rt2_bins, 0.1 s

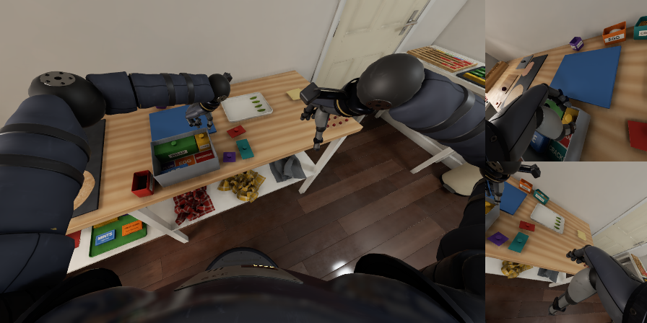R 445 -210 250, 0 0 -100, 100 0 0, 96, tips 15 -12 123, 21 106 124, 4 106 125, -13 107 122, -28 104 102. L 626 132 118, 3 -3 -100, -41 -91 1, 30, tips 15 -24 124, 24 -69 125, 7 -69 125, -10 -41 66, -21 -39 60. Base. Camera 122 -3 573, 57 -3 -82, -5 -100 0

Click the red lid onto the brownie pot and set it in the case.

0 128 128 128 128 128 128 0 128 128 128 128 128 128 128 128 128 128 128 128 128 128 128 132 121 128 129 128 114 176 128 128 128 128 128 128 128 128 128 128 128 128 128 128 128 128 128 128
